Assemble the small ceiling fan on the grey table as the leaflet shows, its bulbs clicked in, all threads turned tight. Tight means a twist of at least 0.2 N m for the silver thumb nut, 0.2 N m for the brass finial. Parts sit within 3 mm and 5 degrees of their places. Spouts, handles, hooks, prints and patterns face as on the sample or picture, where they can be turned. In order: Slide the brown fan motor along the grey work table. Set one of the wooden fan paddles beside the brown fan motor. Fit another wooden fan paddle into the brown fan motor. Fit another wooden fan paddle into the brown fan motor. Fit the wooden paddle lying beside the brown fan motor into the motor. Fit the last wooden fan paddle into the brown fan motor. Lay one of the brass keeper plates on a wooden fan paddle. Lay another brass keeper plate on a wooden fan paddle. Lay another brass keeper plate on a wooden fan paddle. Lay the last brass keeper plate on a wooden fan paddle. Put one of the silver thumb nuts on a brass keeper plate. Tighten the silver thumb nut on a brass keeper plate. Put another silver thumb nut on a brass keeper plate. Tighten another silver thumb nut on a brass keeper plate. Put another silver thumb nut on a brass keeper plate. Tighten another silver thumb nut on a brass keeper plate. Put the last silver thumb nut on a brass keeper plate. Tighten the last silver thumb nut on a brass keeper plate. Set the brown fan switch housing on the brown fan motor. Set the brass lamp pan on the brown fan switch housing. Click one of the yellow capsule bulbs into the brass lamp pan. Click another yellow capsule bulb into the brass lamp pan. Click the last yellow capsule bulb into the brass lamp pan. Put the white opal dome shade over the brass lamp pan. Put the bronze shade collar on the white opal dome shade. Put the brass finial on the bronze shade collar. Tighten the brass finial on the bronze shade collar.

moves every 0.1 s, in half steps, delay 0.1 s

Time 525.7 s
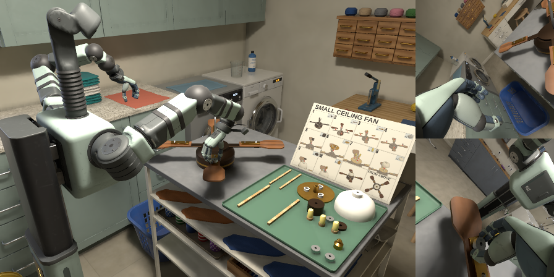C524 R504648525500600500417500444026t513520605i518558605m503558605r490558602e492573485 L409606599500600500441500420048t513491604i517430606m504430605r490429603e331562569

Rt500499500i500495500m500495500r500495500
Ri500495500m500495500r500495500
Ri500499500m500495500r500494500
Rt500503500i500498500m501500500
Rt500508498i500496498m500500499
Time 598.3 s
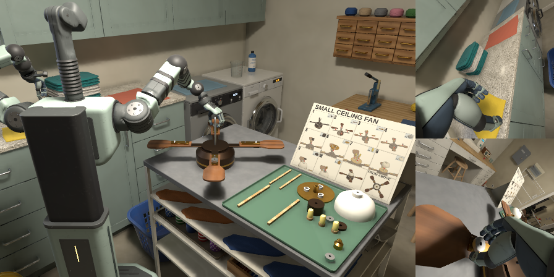C524 R507648618500600500590500457035t512515604i518562605m503562605r489562602e467565577 L300606610500600500516500401048t513491604i517430606m504430605r490429603e266562534

R499500497500408500500t500496500m500505500
R499500494500396500500r500504500
R499500497499394502500
R498502499499396502500
R500502500500396500500
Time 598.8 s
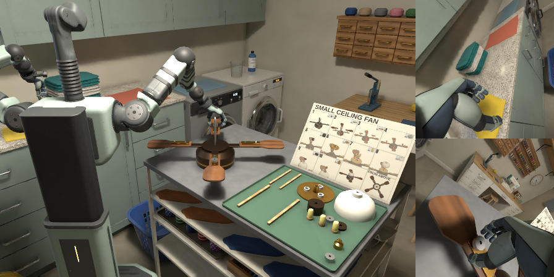C524 R507648618500600499595500531043t512511604i518567605m503567605r489568602e478554560 L300606610500600500516500401048t513491604i517430606m504430605r490429603e266562534

R498500499500394500500
R498500499500394500500
R498500499502394501500e533516452
R500498500503394499500e501502498
R501498498501392498500
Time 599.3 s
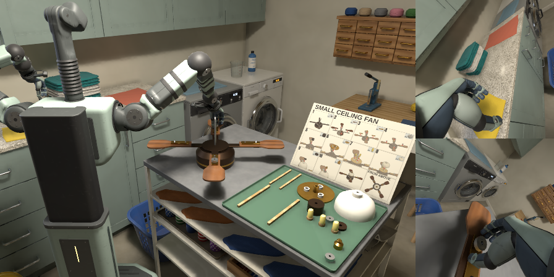C524 R507648618499600500530501595044t513511604i518567605m503567605r489568602e492556539 L300606610500600500516500401048t513491604i517430606m504430605r490429603e266562534

R498498499499390497500
R499498497500392500500
R500498496500394500500
R499500494500394500500
R498500496500394500500t500504500i500497500m500497500r500497500
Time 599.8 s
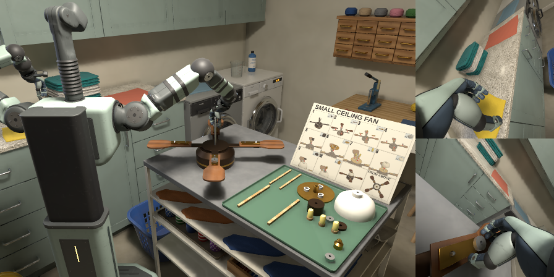C524 R507648618500600500438500579044t512511604i518567605m503567605r489568602e494565546 L300606610500600500516500401048t513491604i517430606m504430605r490429603e266562534

R497498498498396499500t500505500i500495500m500495500r500495500
R498498496498394499500t500505500
R499498494498394499500t500504500i500498500m500499500
R502498494498396499500t500501500i500499500m500499500
R499496494498396499500t500501500i500498500e450564572
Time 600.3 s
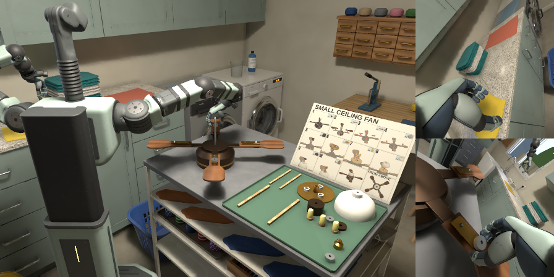C524 R507648618501600501400501494034t513516604i518563605m503563605r489563602e493586563 L300606610500600500516500401048t513491604i517430606m504430605r490429603e266562534

R495496497497414501500i500499500e451540559
R494496498497452501500
Ri500501500
hold
Rt500503500i500496500m500497500r500497500
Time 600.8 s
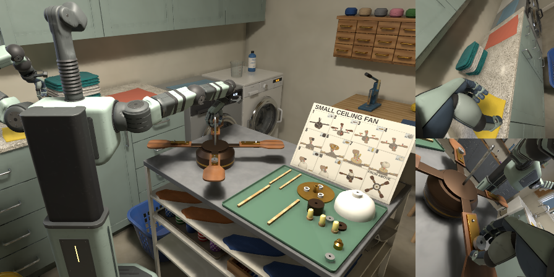C524 R507648618500600500420500440033t513517604i518562605m503562605r489563602e485596574 L300606610500600500516500401048t513491604i517430606m504430605r490429603e266562534

Rt500505500i500495500m500496500r500495500
Ri500495500m500496500r500495500
Rt500504500i500495500m500496500r500495500
Rt500504500i500499500m500496500r500495500
Rt500504500m500496500r500495500
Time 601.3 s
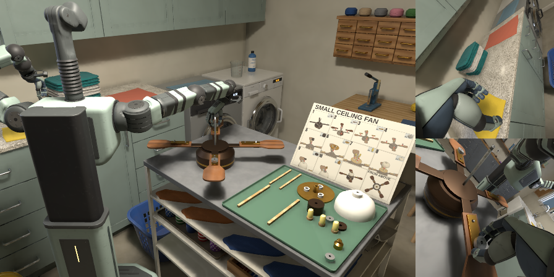C524 R507648618500600500420500440024t513521604i518557606m504558605r489558602e485596574 L300606610500600500516500401048t513491604i517430606m504430605r490429603e266562534

Rt500499500m500496500r500495500
Rt500502499i500496499m500500499r500496500
Rt500507498i499494498m500499499
Rt501509498i499493499
hold
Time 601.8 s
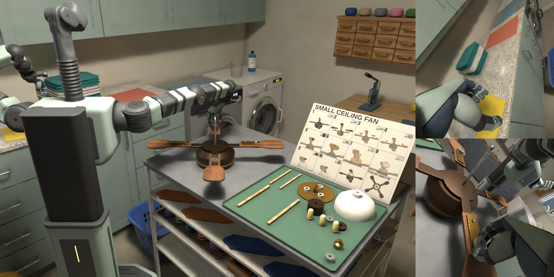C524 R507648618500600500420500440021t513523604i518556605m503556605r490551602e485596574 L300606610500600500516500401048t513491604i517430606m504430605r490429603e266562534

Rm500498500
Rt501507498
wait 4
R495498492
hold
hold
Rt501511497
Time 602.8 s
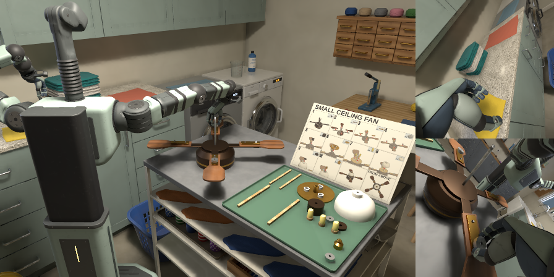C524 R507648618500600500420500440021t512522604i517555606m503555605r490551602e485594574 L300606610500600500516500401048t513491604i517430606m504430605r490429603e266562534

Rt501512497i500495498m500499499
R496498495502502501500t502514497i500493498m500498499
R496498495502526501500t503522493i500488496m500496498
R496498495500554500500t503527490i500486495m500494498
R497498493500568500500t504528490i499485495
R495498492500572500500r500499500
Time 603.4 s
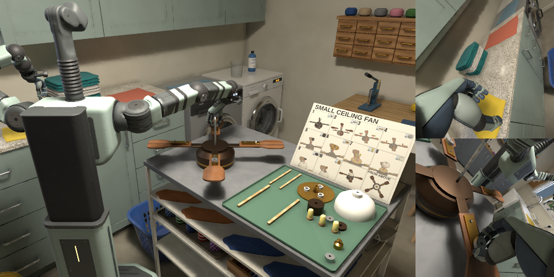C524 R507648618500600500410500456019t510523604i518554605m503554604r490551602e488591570 L300606610500600500516500401048t513491604i517430606m504430605r490429603e266562534

R494498494502574501500t509526490m501493498
R493498496502572501500t511527489
R495498497500548500500
Rt513527489
hold
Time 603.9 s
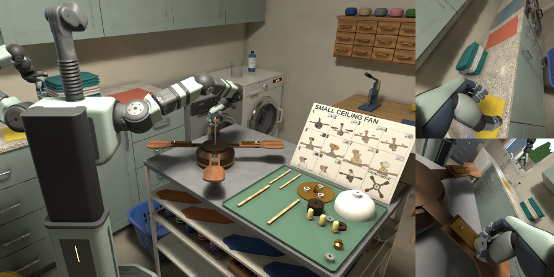C524 R507648618500600500401500512018t506524604i518553605m504555605r490550602e495579559 L300606610500600500516500401048t513491604i517430606m504430605r490429603e266562534

hold
Rt512522493i499489497m500494498
Rt504509498i500496499m500498499
Rt499500500i500500499m500501500
Rt500499500i500501500r500501500
Rm500501500r500502500
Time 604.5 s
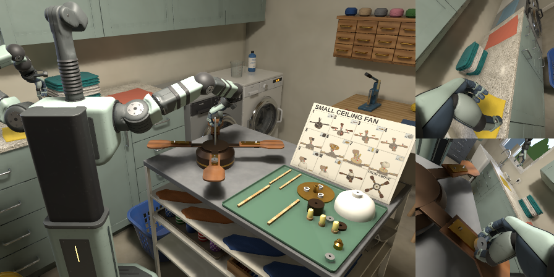C524 R507648618500600500401500513020t506522604i518554605m504555605r490550602e495579558 L300606610500600500516500401048t513491604i517430606m504430605r490429603e266562534

Rt501500500i500501500m500501500
Rt501499500i500503500m500503500r500503500
R498498496t503494500i500506500m500506500r500508500
Rt506493500i500507500m500506500r500511500
Rt507495500i499505500m500503500
Rt505499500m500501500
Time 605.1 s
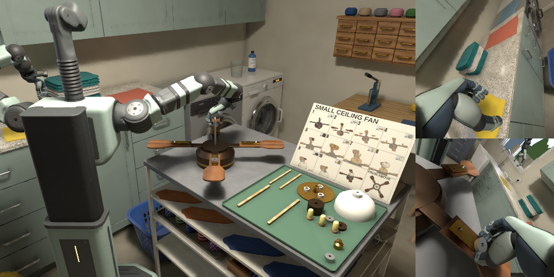C524 R507648617500600500401500514031t508517604i518560605m504561605r489558602e495579558 L300606610500600500516500401048t513491604i517430606m504430605r490429603e266562534

Rt502501500
R499498497500496500500t501502500
R498498499500462500500
R500496500501420498500e472556560
R502498501500396500500
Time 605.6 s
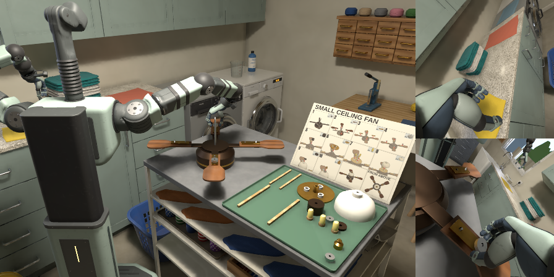C524 R507647617500600500400500504034t512516604i517562605m504562605r489563602e494581560 L300606610500600500516500401048t513491604i517430606m504430605r490429603e266562534

R499498502498396499500
R497498498498430499500e466540542
R496496495500472500500
hold
Ri500499500m500499500r500499500
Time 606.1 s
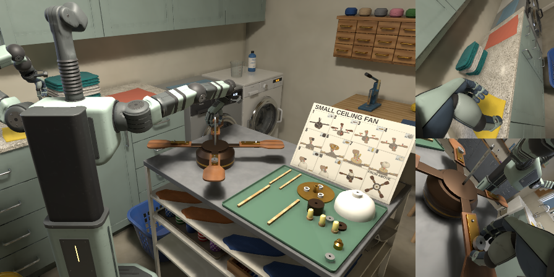C524 R507648618500600500420500439033t513516604i517562605m504562605r489563602e485594573 L300606611500600500516500401048t513491604i517430606m504430605r490429603e266562534

Rt500504500i500496500m500495500r500495500
Ri500495500
Rm500495500r500495500
Rt500503500i500495500m500495500r500495500
Rt500503500i500495500m500495500r500495500
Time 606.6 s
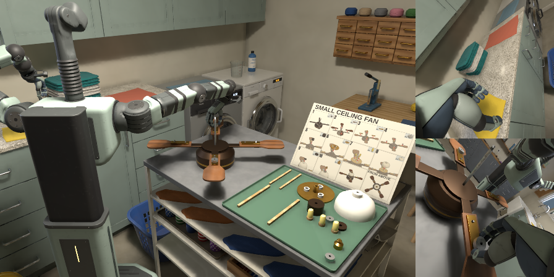C524 R507648618500600500420500440025t513520604i517558605m504557605r490558602e485594573 L300606610500600500516500401048t513491604i517430606m504430605r490429603e266562534

Rt500499500m500495500r500495500
Rt500501500i500499500m499500500r500495500
Rt500506499i500498499m500499499
Rt501511498i500496499m500499499
Rt501512497i500494498m500497498
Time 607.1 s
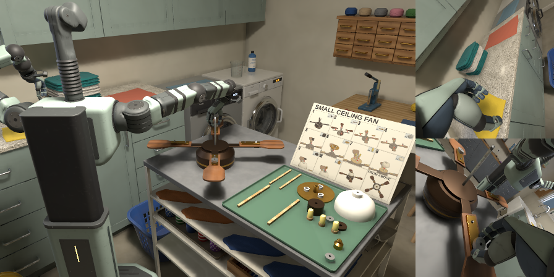C524 R507648618500600500420500440022t513520604i517555606m503554605r489551602e485594573 L300606610500600500516500401048t513491604i517430606m504430605r490429603e266562534

Ri500493498m500496498
Rm500495499r500498500
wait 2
R498498496500530500500t501514496i499491497m501495498
R499498494500558500500t502525491i499485495m501492497
R499498494502572501500t504534484i499480492m501488495
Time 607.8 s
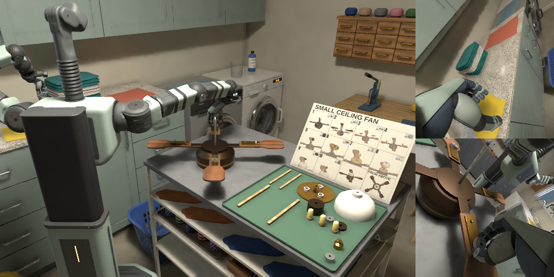C524 R507648618500600500413500451020t512522604i518554605m503554605r490548602e486593572 L300606610500600500516500401048t513491604i517430606m504430605r490429603e266562534

R496498495502572501500t506534484
R495498497500574500500t509535484i499481492m500485494
R497498498500568500500t512534484
R497498498501542498500t515534484i498484493m500484493
R497498498501516498500t518534484
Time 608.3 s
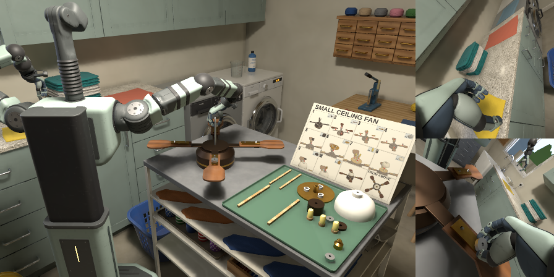C524 R507648617500600500401500511015t503525603i521549604m504555606r490548602e494580560 L300606610500600500516500401048t513491604i517430606m504430605r490429603e266562534

hold
Rt519534483i496484493
Rt516527489i496487494m500488495
Rt505509498i498496499m500496499
Rt499500500i499501500m500501500
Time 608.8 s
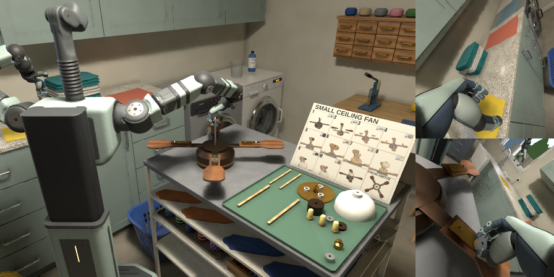C524 R507648618500600500401500514014t504525603i522549604m503555606r490548602e495578558 L300606610500600500516500401048t513491604i517430606m504430605r490429603e266562534

Rt499499500r500501500
Ri500501500m500501500r500502500
Rt501500500i500501500m500501500
Rt501498500i500504500m500503500r500504500
Rt505494500i500509500m500507499r500509500
Rt509492501i498513501r500511500
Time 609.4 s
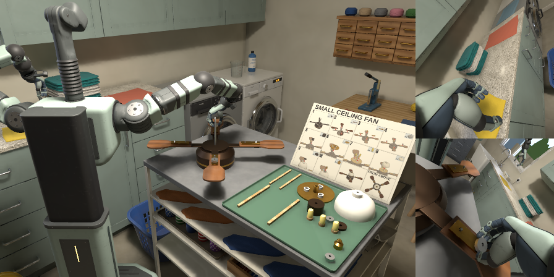C524 R507648617500600500401500514021t502521603i522552604m503558606r490551602e494578558 L300606610500600500516500401048t513491604i517430606m504430605r490429603e266562534

Rt508495501i497509501m500503500r500510500
Rt506498501i497504501
Ri497500500
R499498497500494500500
R498498499500456500500
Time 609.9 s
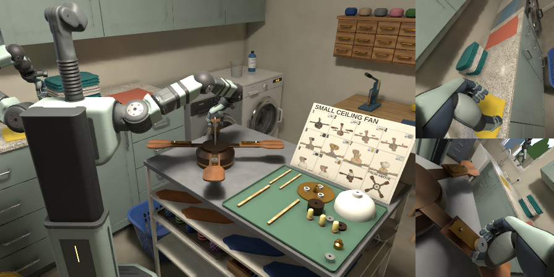C524 R507648617500600500401500513034t512516604i518562605m503562606r489563602e494578558 L300606610500600500516500401048t513491604i517430606m504430605r490429603e266562534

R499496502500416500500t501501500
R499498502498396499500
R500500500498400499500e449564570
R497498498500434500500
R496494495500474500500
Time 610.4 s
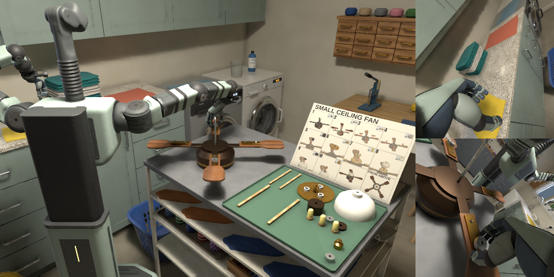C524 R507648618500600500418500443033t512516604i518562605m503562606r489563602e487592572 L300606611500600500516500401048t513491604i517430606m504430605r490429603e266562534

R498496492500496500500
Rt500501500i500499500m500497499r500498500
Rt500504500i500495500m500494499r500495500
Rm500494500r500495500
Rt500504500i500495500m500495500r500495500
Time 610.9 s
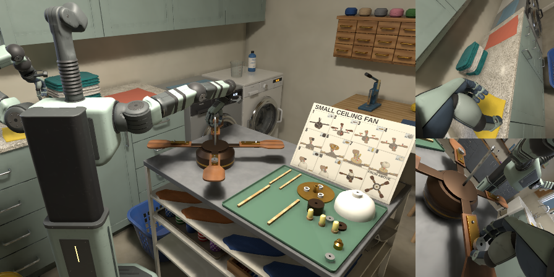C524 R507648618500600500420500440028t513518604i518559605m503559605r489560602e485593573 L300606610500600500516500401048t513491604i517430606m504430605r490429603e266562534

Rt500504500i500495500m500495500r500495500
Rt500499500i500495500m500495500r500495500
Ri500495500m500495500r500495500
Rt500503500i500499500m500500499r500495500
Rt501509499i500498499m500500499
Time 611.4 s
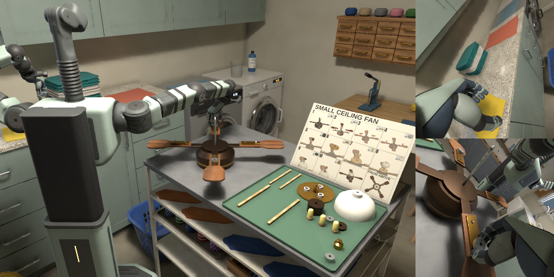C524 R507648618500600500420500440023t513518604i518554606m503553606r489552602e485593573 L300606610500600500516500401048t513491604i517430606m504430605r490429603e266562534

Rt501513497i500496498m500499499
Rt501513497i499495498m501497499
Rt500510498i499494499m501496499r500498500
Rt500507499i500495499
Rm500496499
Rt500508498
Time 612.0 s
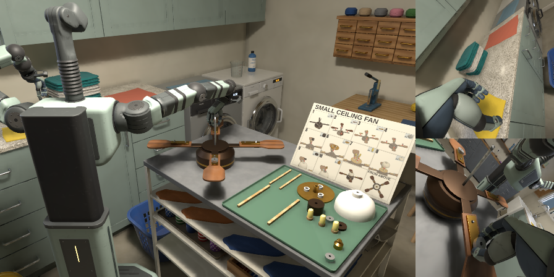C524 R507648618500600500420500440020t513521605i518554605m504554605r489549602e485593573 L300606610500600500516500401048t513491604i517430606m504430605r490429603e266562534

R499498497500504500500t500511497i499494498
R498498496500530500500t501520494i499490497m500494498
R498500496500556500500t502526490i499485494m500491496
R496498495502570501500t503528489i499484494
R496498495503572499500t506530487i499483493m501489495
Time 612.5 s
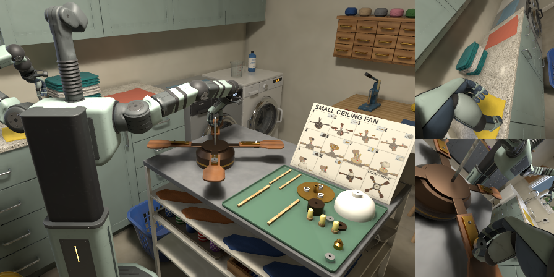C524 R507648618500600500407500463018t510523604i518552605m503554605r490548602e488590570 L300606610500600500516500401048t513491604i517430606m504430605r490429603e266562534

R495498497501572498500t508533485i499483493m501486494
R494500498500568500500t511534484m501485494
R496500500502544501500t513534483m500484493
Rt515534483
R496498500500504500500
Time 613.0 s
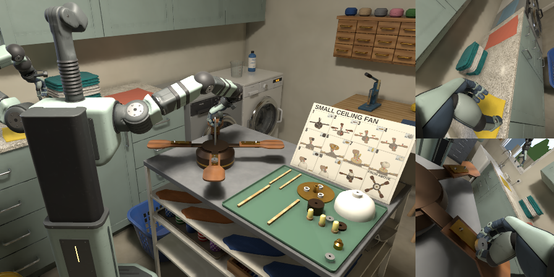C524 R507648617500600500401500514015t504525603i521549604m503555606r490548602e494578558 L300606610500600500516500401048t513491604i517430606m504430605r490429603e266562534

Rt517533483
hold
Rt515526490i496488495m501488496
Rt505509498i498496499m501496499
Rt499500500i501500500m500501500
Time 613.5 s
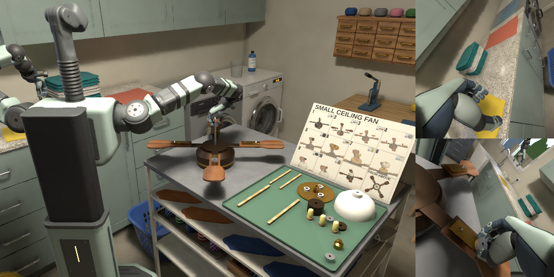C524 R507648617500600500401500514016t505524603i520549604m502555606r490548602e494578558 L300606610500600500516500401048t513491604i517430606m504430605r490429603e266562534

Ri501500500r500501500
Rt501501500i501501500m500501500r500502500
Rt501501500i500502500m500501500
Rt501499500i500504500m500503500r500504500
Rt504495500i500509500m500506500r500509500
Rt508493500i498512500m501507499r500513500
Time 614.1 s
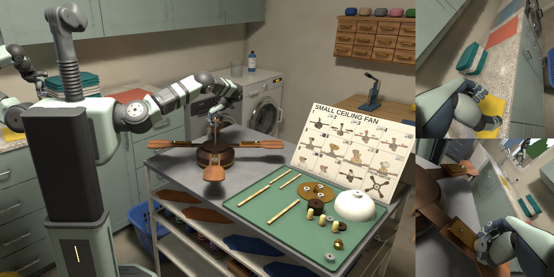C524 R506648617500600500401500515021t503521603i521552604m502557606r489550602e494578558 L300606610500600500516500401048t513491604i517430606m504430605r490429603e266562534

Rt509494501i497509501m501504500r500510500
Rt506498501i497504501m501501500
Rt502501501
R499498497500492500500
R499498497500456500500
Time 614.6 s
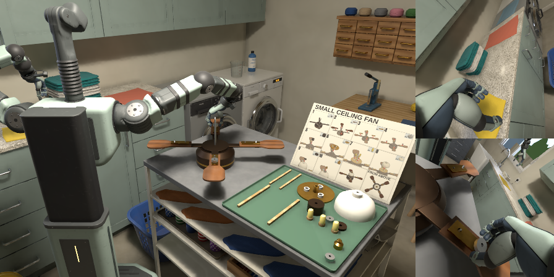C524 R506648617500600500401500514035t512515604i518562605m503562605r489562602e494578558 L300606610500600500516500401048t513491604i517430606m504430605r490429603e266562534

R500498500501416498500t500501500
R501498503499394497500
R499498502498398499500
R497498498497436501500
hold
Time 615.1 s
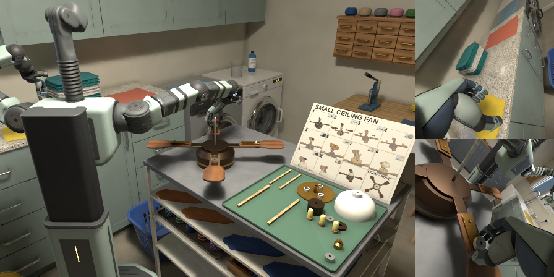C524 R507648618500600500414501449033t512516605i518562605m503562605r489563602e487592572 L300606611500600500516500401048t513491604i517430606m504430605r490429603e266562534

hold
Rt500502500i500498500m500498500r500498500
Rt500505500i500495500m500495500r500495500
R498500499500500500500t500505500i500494500m500495500r500495500
Rt500505500i500494500m500495500r500495500
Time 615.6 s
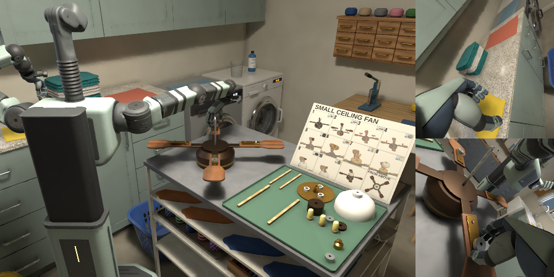C524 R507648618500600500420500440030t512518605i518560605m503560605r489561602e485595574 L300606610500600500516500401048t513491604i517430606m504430605r490429603e266562534

Rt500505500i500494500m500495500r500495500
Rt500499500i500494500m500495500r500495500
Rt500499500i499499500m500495500r500495500
R498498496t500505499i499497499m500499499r500494500
Rt501511498i499495498m500499499
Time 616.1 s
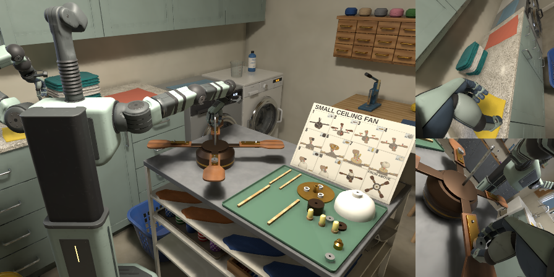C524 R507648618500600500420500440022t512520605i518555606m503554606r489553602e485595574 L300606610500600500516500401048t513491604i517430606m504430605r490429603e266562534

Rt501515497i500492498m500498499
Ri500492498m500497499
hold
hold
R496498495500530500500t502516495i499490497m500495498
R497498493501558498500t504527490i499483494m501492497
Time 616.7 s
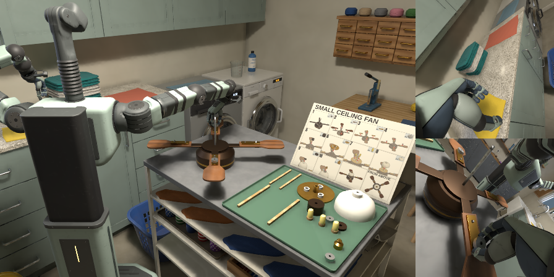C524 R507648618500600500420500440020t512522605i518555606m503554606r489548602e485595574 L300606610500600500516500401048t513491604i517430606m504430605r490429603e266562534

R498498492503572499500t506536482i499478490m501490495
R497498493502572501500t506536482m501489495e531448451
R494498494502572501500t507533485i496482493m500487495r500498500
R492498495500568500500t510536482m500483493
R492498497500542500500i494491496m500480492
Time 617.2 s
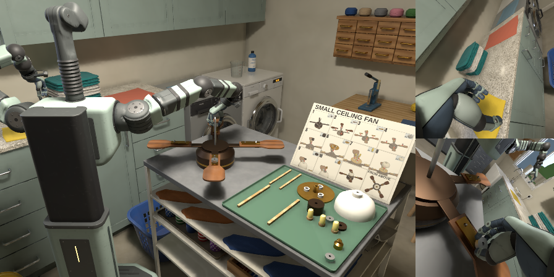C524 R508648617500600500400500495013t507526603i523544602m504558606r489548602e493582562 L301606610500600500515500401048t513491604i517430606m504430605r490429603e266562534

R493498503500516500500t514535482
Rt516535482i498492496
hold
Rt513528488i499494497m501485494
Rt504510498i500498499m500494499r500499500
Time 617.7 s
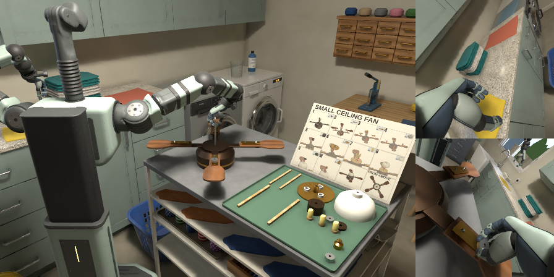C524 R507648616499600499401500514013t506526603i519544603m503558606r489549603e495578558 L300606610500600500516500401048t513491604i517430606m504430605r490429603e266562534

Rt499500500i501500500m501500500r500501500
Rt499499500i499501500m500501500
Ri499501500r500502500
Rt501501500i499500500m500502500r500502500
Rt501500499i500502499m500503500r500504500
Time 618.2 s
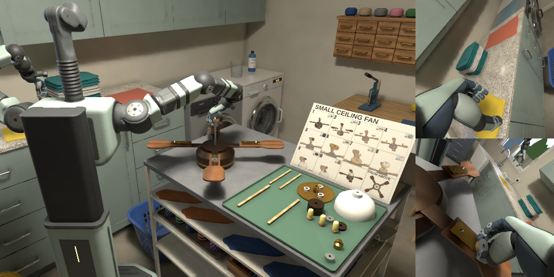C524 R506648617500600499401500514019t504521604i520546604m503559606r489549603e495578558 L300606610500600500516500401048t513491604i517430606m504430605r490429603e266562534

Rt503496499i500509500m500506499r500508500
Rt506494500i499516501m500506500r501510499
Rt508494500i498517501m500504499r501510499
Rt505498501i498510501m500500499
Ri499502501m500498500
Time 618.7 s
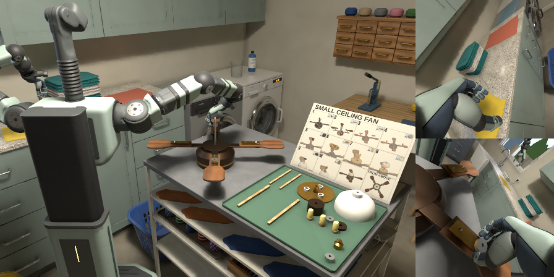C524 R506648617500600500401500514035t510516604i519561605m503565606r489560602e495578558 L300606610500600500516500401048t513491604i517430606m504430605r490429603e266562534

R499498497501492498500m500497500r500501500
R498498499501456498500t500501500
R499498502500416500500i500499500
R501498503498396499500
R499500502498400499500e453568567
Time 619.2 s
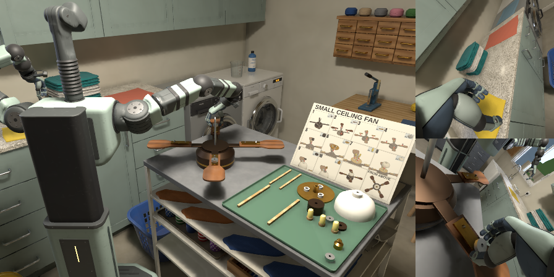C524 R507647617500600501401500483034t512516604i518563605m503562605r489563602e492585564 L300606610500600500516500401048t513491604i517430606m504430605r490429603e266562534

R496498500500436500500
R496496495500474500500
R500494493500496500500
Rt500501500i500498500m500498500r500499500
Rt500504500i500495500m500495500r500495500
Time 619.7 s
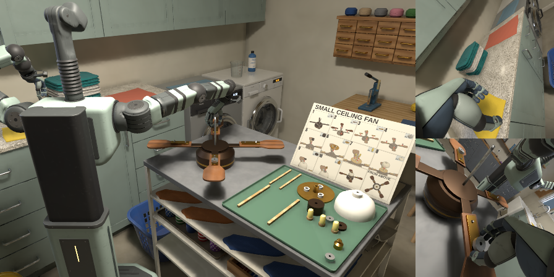C524 R507647618500600500421500439034t512516604i518562605m503562605r489563602e485594573 L300606610500600500516500401048t513491604i517430606m504430605r490429603e266562534

R497500498i500495500
Rt500504500i500495500m500495500r500495500
Rt500504500i500495500m500495500r500495500
Rt500504500i500495500m500495500r500495500
Rt500499500i500495500m500495500r500495500
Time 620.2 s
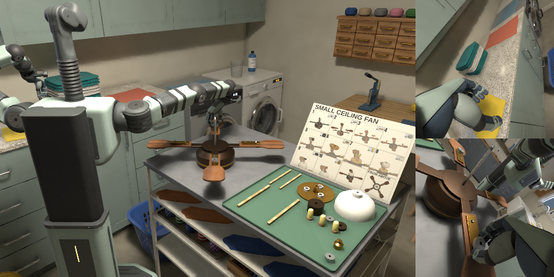C524 R507648618500600500420500440024t512520604i518556605m503556605r489557602e485594573 L300606610500600500516500401048t513491604i517430606m504430605r490429603e266562534

Ri500499500m500495500r500495500
Rt501505499i500497499m500499499r500494500
Rt501511498i499495498r500496500
Rt501515497i499493498m500499499
Rt501513497m501497499
